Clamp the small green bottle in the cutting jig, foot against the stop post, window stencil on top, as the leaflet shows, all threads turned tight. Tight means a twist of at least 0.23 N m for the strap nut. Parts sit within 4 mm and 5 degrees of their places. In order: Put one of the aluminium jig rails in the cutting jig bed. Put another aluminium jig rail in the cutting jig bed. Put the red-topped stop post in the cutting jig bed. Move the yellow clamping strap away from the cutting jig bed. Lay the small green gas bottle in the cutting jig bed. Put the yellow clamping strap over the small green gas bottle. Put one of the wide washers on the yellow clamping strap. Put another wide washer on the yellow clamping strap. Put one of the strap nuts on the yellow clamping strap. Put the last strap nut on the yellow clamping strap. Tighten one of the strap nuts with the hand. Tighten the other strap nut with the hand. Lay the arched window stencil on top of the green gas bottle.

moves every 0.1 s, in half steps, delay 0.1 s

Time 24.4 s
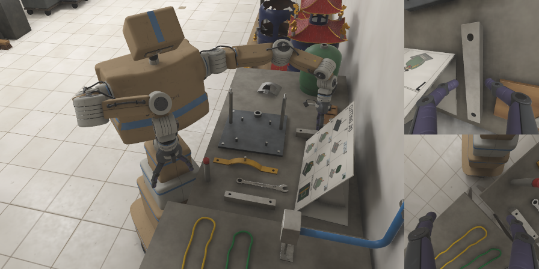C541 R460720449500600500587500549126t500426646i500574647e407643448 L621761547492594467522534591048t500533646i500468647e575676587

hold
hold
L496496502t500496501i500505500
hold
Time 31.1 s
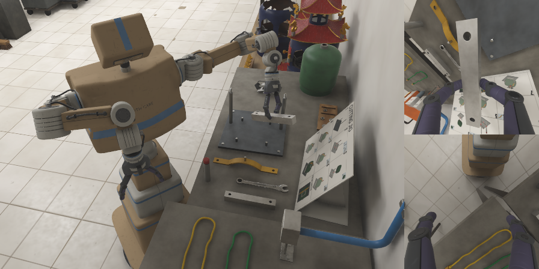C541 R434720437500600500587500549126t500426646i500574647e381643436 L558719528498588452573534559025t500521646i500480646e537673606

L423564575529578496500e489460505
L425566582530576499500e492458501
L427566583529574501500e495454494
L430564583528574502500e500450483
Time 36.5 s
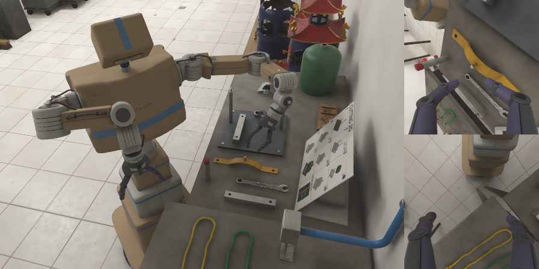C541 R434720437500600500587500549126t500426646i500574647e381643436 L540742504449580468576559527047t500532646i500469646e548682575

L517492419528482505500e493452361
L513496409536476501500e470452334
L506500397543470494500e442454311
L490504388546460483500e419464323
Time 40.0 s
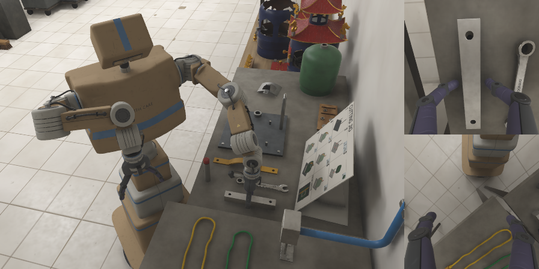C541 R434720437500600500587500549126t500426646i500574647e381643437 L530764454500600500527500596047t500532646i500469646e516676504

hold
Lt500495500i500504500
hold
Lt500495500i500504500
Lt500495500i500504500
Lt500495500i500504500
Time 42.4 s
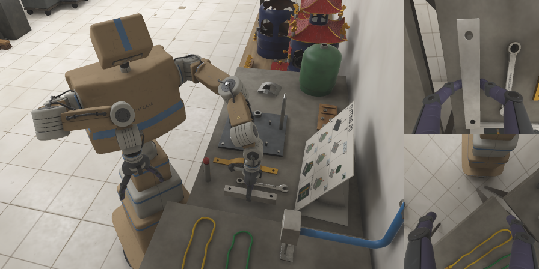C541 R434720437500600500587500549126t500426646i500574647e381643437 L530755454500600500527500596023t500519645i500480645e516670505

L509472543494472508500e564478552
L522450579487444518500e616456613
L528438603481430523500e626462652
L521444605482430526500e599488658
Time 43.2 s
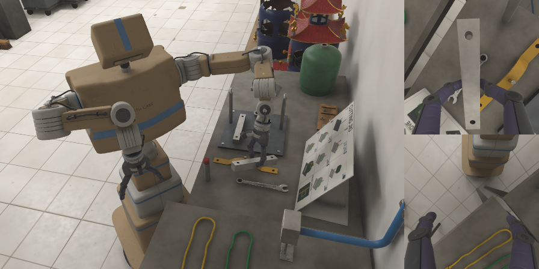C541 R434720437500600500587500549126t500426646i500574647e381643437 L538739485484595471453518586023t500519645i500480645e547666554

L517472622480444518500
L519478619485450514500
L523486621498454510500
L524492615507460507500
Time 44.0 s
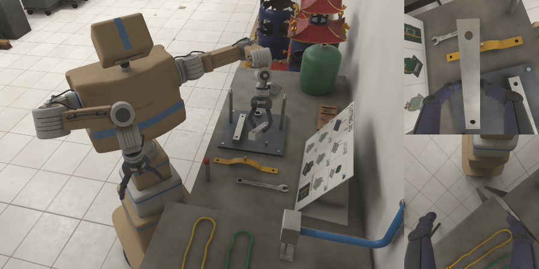C541 R434720437500600500587500549126t500426646i500574647e381643436 L548735528495592461411513543023t500519645i500480645e538678604

L519508553522486501500
L522514552524486500500
L525518552526486498500
L528520551526486498500
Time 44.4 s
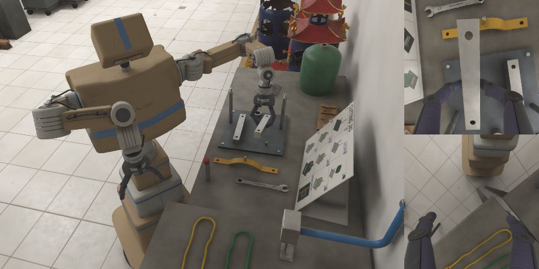C541 R434720437500600500587500550126t500426646i500574647e381643436 L553739539498597476407507535023t500519645i500480645e537673605

L531526553526488498500
L535534554528488498500
L533532547527490497500
L518520530517494497500
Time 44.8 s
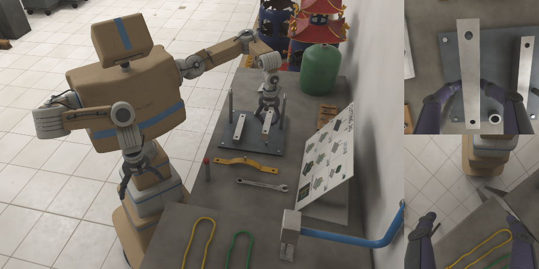C541 R434720437500600500587500549126t500426646i500574647e381643436 L561746550500600495404501527023t500519645i500480646e539668601

hold
hold
hold
hold
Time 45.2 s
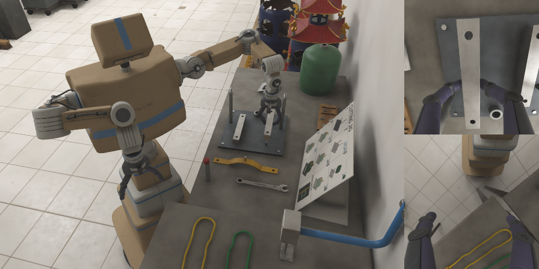C541 R434720437500600500587500550126t500426646i500574647e381643436 L563748552501600499403501526023t500519645i500480645e540667599

hold
L497494500
hold
hold
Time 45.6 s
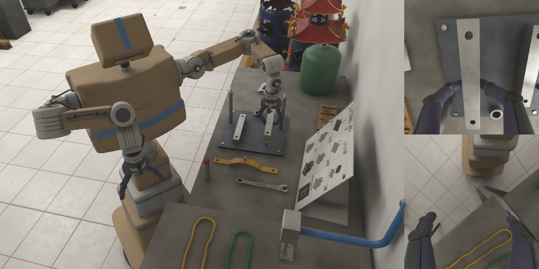C541 R434720437500600500587500549126t500426646i500574647e381643436 L563748552501600499403501526023t500519645i500480646e540667599

hold
L494516501e502502497
L493536500t500472486i500541476e505504489
L494540501e505502489
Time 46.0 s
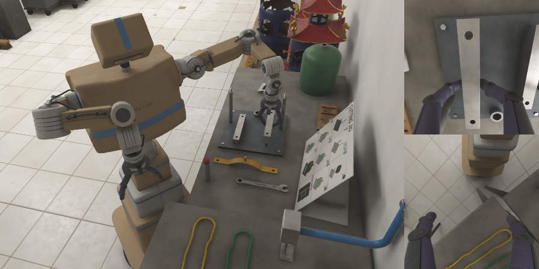C541 R434720437500600500587500549126t500426646i500574647e381643436 L563751552501600499403501526023t500519645i500480645e541667598

L496530502e504502491
L496528502e505506489
L496526502e505508493
L496514502e504508491
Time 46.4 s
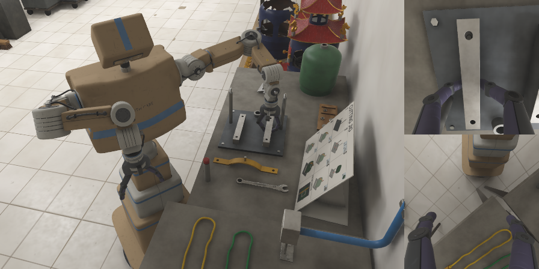C541 R434720437500600500587500550126t500426646i500574647e381643436 L563759552501600500403501526023t500519645i500480645e541667597

hold
hold
L496496502
hold
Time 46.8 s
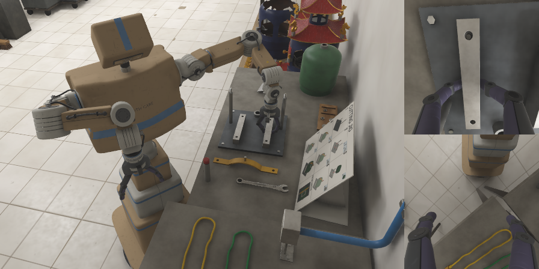C541 R434720437500600500587500549126t500426646i500574647e381643436 L563761552501600500403501526023t500519645i500480645e542668596

hold
L496498502t500478491i500532484
Lt500492497i500512496
Lt500501500i500499500
L496496502t500503500i500497500
L496494502t500505500i500496500
L496488502t500508500i500494500
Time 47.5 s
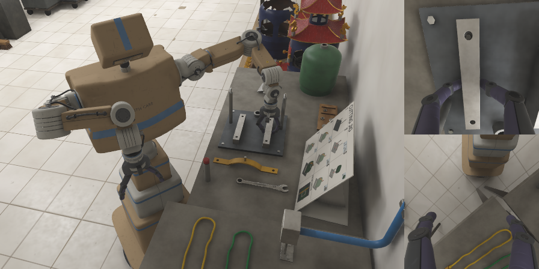C541 R434720437500600500587500549126t500426646i500574647e381643436 L563761552501600499403501526028t500521645i500477646e542667596

L496472502t500507501
L498456503t500504501i500497501
L498444503e492454494
L496440502e489448495
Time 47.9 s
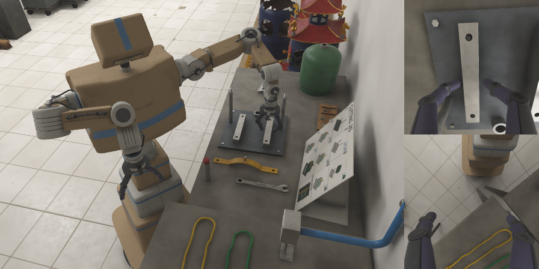C541 R434720437500600500587500549126t500426646i500574647e381643436 L563756552501600499403501526041t500529646i500472646e541664596

L496460502e493468495
L496482502
hold
hold
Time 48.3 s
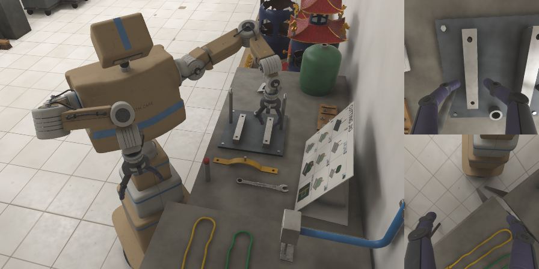C541 R434720437500600500587500549126t500426646i500574647e381643436 L562748552501600499403501526042t500529646i500471647e539656596

L465482466483520500500t500501500i500499500
L435470430466542500500
L420474412458552500500
L418486408460552501500
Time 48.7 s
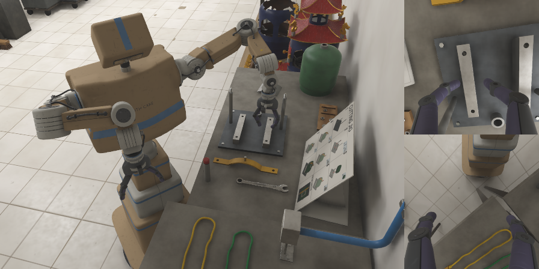C541 R434720437500600500587500550126t500426646i500574647e381643436 L556746545500599488408505539043t500530646i500471647e537655600

L420494402464552502500
L423496404471552499500
L435492418481544499500
L447488436488534499500
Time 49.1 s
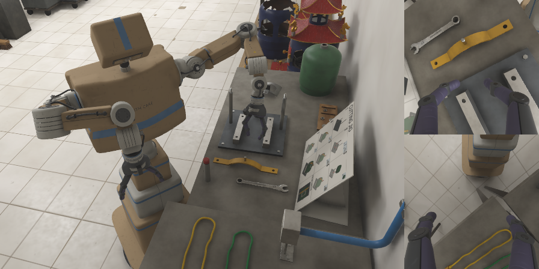C541 R434720437500600500587500549126t500426646i500574647e381643436 L540744525491594466428517567043t500530646i500470647e539662600

L458486448492528497500e529636442
L460486452495526497500e523590433
L461482458499526494500e522528430
L465480466502522494500e519488442
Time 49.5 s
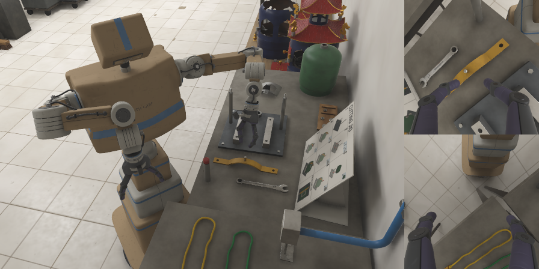C541 R434720437500600500587500550126t500426646i500574647e381643436 L530742512484591463445523580043t500530646i500470647e545685590

L470478469503520492500e516476445
L472478470502518494500e515474444
L472480470503518495500e511474446
L462474464506522492500e510460426
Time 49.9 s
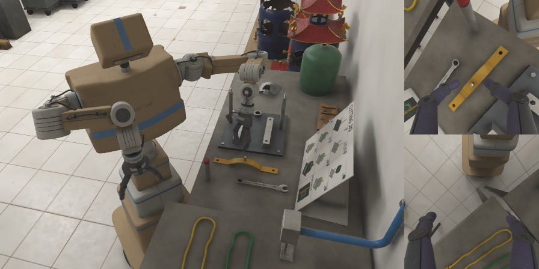C541 R434720437500600500587500550126t500426646i500574647e381643436 L524739505483593467459524588043t500530646i500470647e548681578

Re502500501 L446464455509532487500e505436399
L435454447511538484500e492418379
L420452444517544480500e469406356
L404454442522550476500e439390340
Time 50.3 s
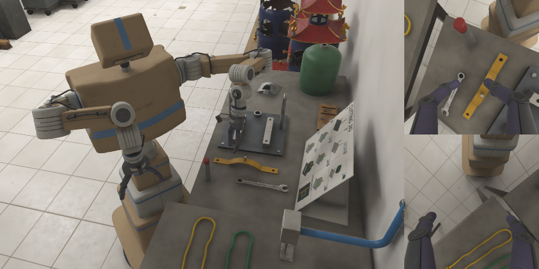C541 R434720437500600500587500549126t500426646i500574647e381643437 L514733496484596476481521596043t500530646i500470647e548669559

L389472449526554474500e405386340
L382492459524552476500e377398355
L416500477517536483500e403438405
L461500492e456476462
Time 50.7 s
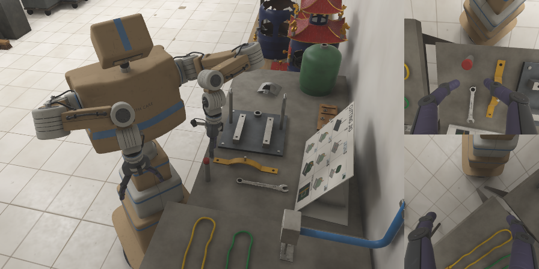C541 R434720436500600500587500549126t500426646i500574647e381643437 L493727486497600497520503598043t500530646i500470647e530646527

hold
hold
hold
hold
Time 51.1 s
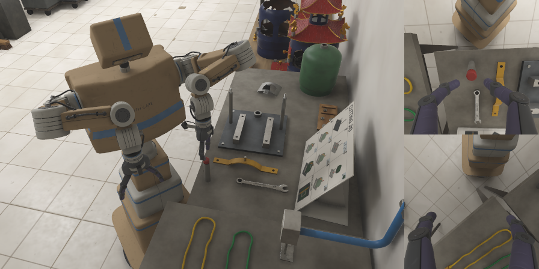C541 R434720437500600500587500550126t500426646i500574647e381643437 L489728485500600500526500597043t500530646i500470647e524643522

hold
hold
hold
L500522500e497508493
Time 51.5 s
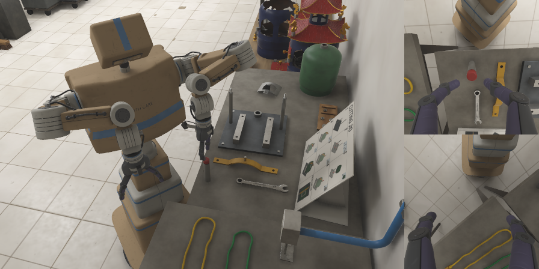C541 R434720437500600500587500549126t500426646i500574647e381643437 L489728485500600500526500597043t500530646i500470647e524643522

L500546500e498512489
L502556501e500524483
L500554503e505534482
L498556503e504538481
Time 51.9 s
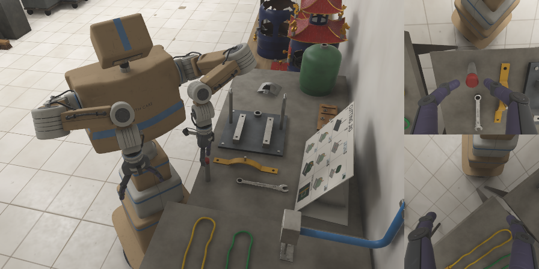C541 R434720437500600500587500549126t500426646i500574647e381643437 L489737485500600500526500597043t500530646i500470647e524646520

L499554502
L499542502
L499530502
L499514502500500500500
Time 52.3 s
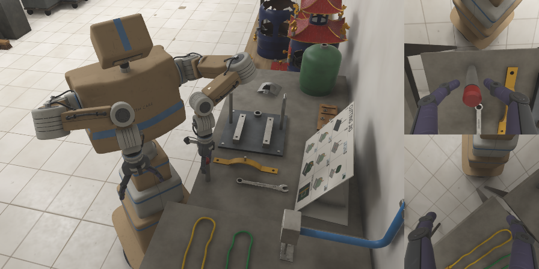C541 R434720437500600500587500550126t500426646i500574647e381643437 L489748485500600500526500597043t500530646i500470647e525653517

hold
hold
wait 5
Lt500495500i500505500
hold
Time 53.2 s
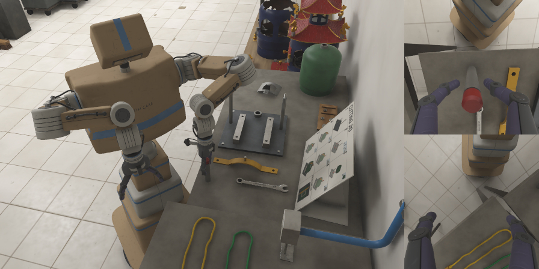C541 R434720437500600500587500549126t500426646i500574647e381643437 L489749485500600500526500597043t500530646i500470647e525654516

Lt500495500i500505500
Lt500495500i500505500
Lt500495500i500505500
Lt500495500i500505500
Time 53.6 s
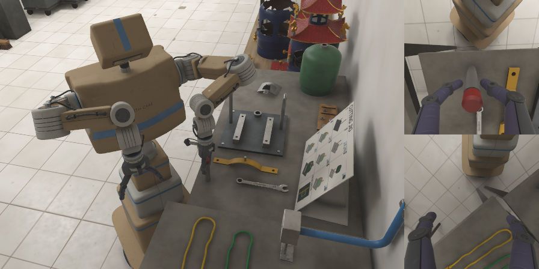C541 R434720437500600500587500549126t500426646i500574647e381643437 L489749485500600500526500597030t500523646i500477647e525654516

Lt500495500i500505500
Lt500499500i500505500
Li500502500
Lt500491497i500512496
Lt500483493i500523490
Lt500477490i500531484
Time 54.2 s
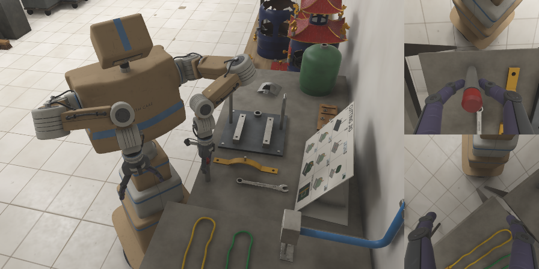C541 R434720437500600500587500549126t500426646i500574647e381643437 L489749485500600500526500597020t500519646i500482647e525654516

L499492502
L499484502t500478490
L499468502
L498446503
L498444503
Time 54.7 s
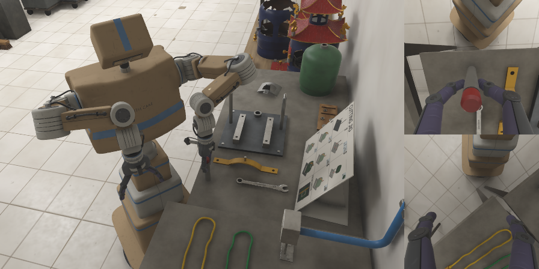C541 R434720437500600500587500550126t500426646i500574647e381643437 L489746485500600500526500597018t500518646i500483646e525653517

L497466500
hold
hold
hold
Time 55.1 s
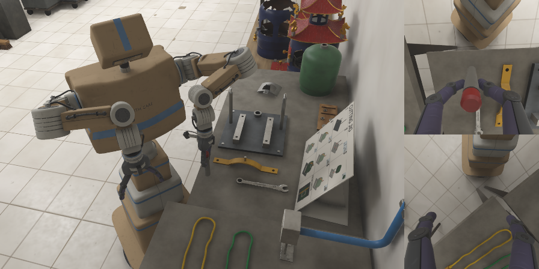C541 R434720437500600500587500549126t500426646i500574647e381643437 L489740485500600500526500597018t500518646i500483646e525649519

hold
hold
L498496503
hold
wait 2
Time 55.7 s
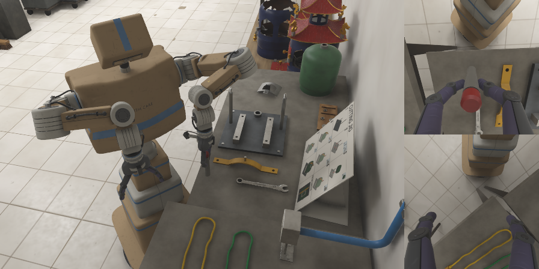C541 R434720437500600500587500550126t500426646i500574647e381643437 L489740485500600500526500597018t500518646i500483646e525649519

L538482529488494521500e565500585
L578472560475488539500e622522678
L598472583469484547500e621556734
L595480591468482546500e575584745
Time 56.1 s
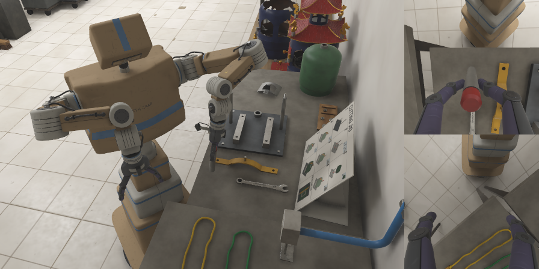C541 R434720436500600500587500549126t500426646i500574647e381643437 L499737492483598489519514597018t500517646i500483646e538650537

L585484594471480538500
L576484600475478529500
L569480607483478517500
L562478610491480509500
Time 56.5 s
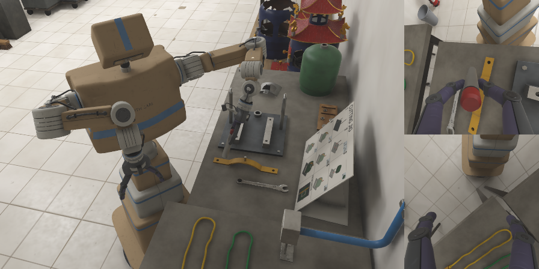C541 R434720437500600500587500549126t500426646i500574647e381643437 L516734512462586466499537593018t500517646i500483646e546670586

L551480594500484500500
L537484570505490496500e475512543
L529484552509492494500e482478529
L528484551509492494500e483464532
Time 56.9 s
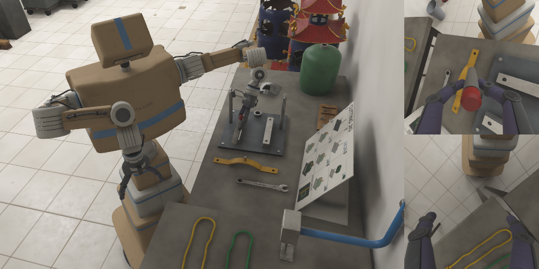C541 R434720437500600500587500549126t500426646i500574647e381643436 L527731529465585461489538592018t500517646i500483646e537682606

L528484554510492492500e479458529
L536484567512490489500e473450532
L541484578516490487500e469442530
L547488587520488485500e467438526
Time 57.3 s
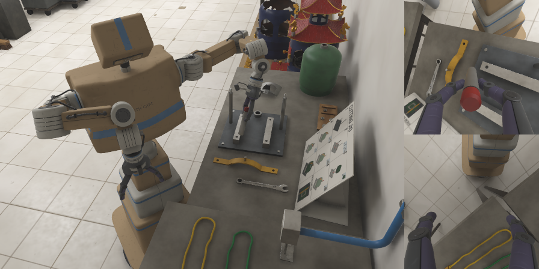C541 R434720437500600500587500550126t500426646i500574647e381643437 L534729542473590465485532594018t500517646i500483646e531673613

L553492598526488484500e465424519
L556500605530488482500e463416511
L557508606531488480500e465410497
L559520607532488479500e470412484
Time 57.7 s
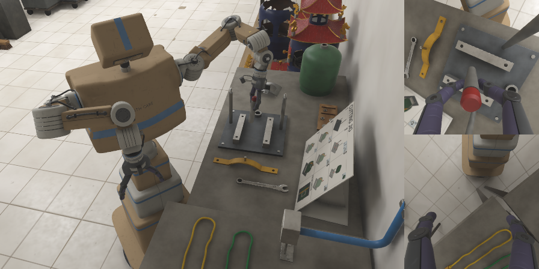C541 R434720437500600500587500549126t500426646i500574647e381643437 L546729563487597481480516597018t500517646i500483646e523658618

L559528605531488480500e486432475
L542524579523490484500e497464480
L517508539511494491500e501490491
L500498510
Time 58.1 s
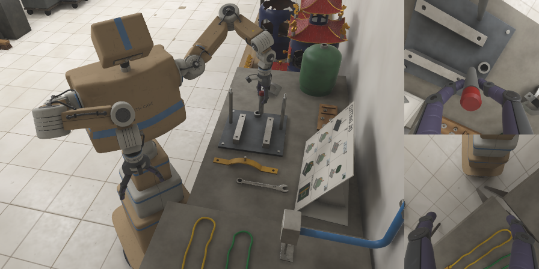C541 R434720437500600500587500549126t500426646i500574647e381643437 L558735581499600499475501597018t500517646i500483646e519644614

L496494502501500498500
hold
hold
hold
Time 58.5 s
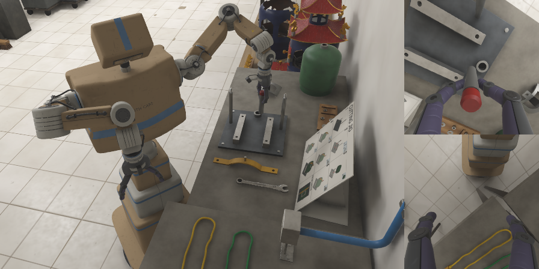C541 R434720437500600500587500549126t500426646i500574647e381643436 L558735582500600500475500597018t500517646i500483646e519644615

hold
L496494499
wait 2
L496494502
L491500520
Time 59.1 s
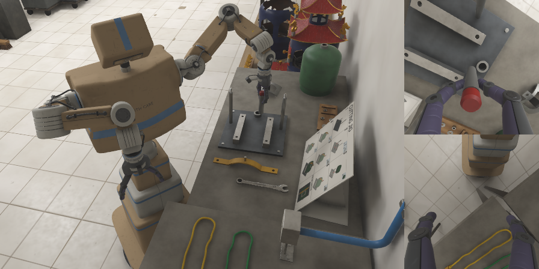C541 R434720437500600500587500549126t500426646i500574647e381643437 L558735581500600500474500597018t500517646i500483646e519644615

L485508538
L485512543
L487512532
L492512519
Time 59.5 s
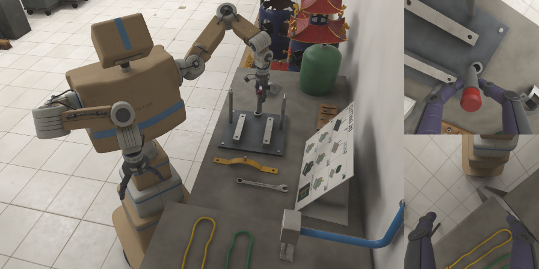C541 R434720437500600500587500549126t500426646i500574647e381643437 L556738587500600499474501597018t500517646i500483646e516644617

L495512507
L497510500
L497506500
L497502500
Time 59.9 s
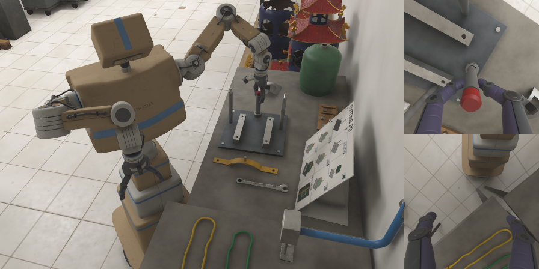C541 R434720437500600500587500549126t500426646i500574647e381643437 L555741590500600500475500597018t500517646i500483646e516645618

hold
hold
hold
L496502502
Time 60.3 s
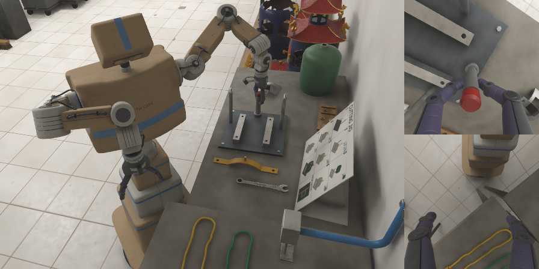C541 R434720437500600500587500550126t500426646i500574647e381643436 L555742590500600500474500597018t500517646i500483646e516646618

L498510503
L499512502
L497508500
L497502500t500479491i500531484
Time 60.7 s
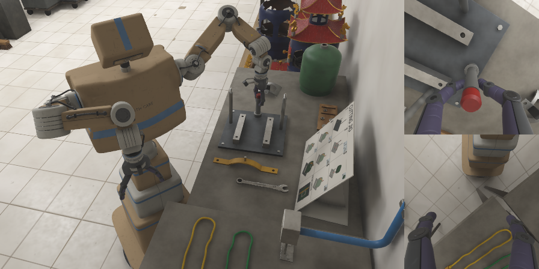C541 R434720437500600500587500549126t500426646i500574647e381643437 L555745590500600500474500597018t500517646i500483646e517647618

hold
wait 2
L497496500t500489496i500517493
Lt500500499i500501500
Lt500502500i500498500
